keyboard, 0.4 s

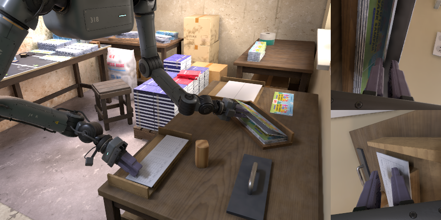R -114 564 721, 77 50 -39, -45 86 23, 22. L 353 543 1092, 92 32 21, 32 -95 7, 13. Base. Camera 619, -1 43 90, 100 3 0

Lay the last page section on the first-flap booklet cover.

R> a9 f6 w5 L> d2 f8 k2 j9
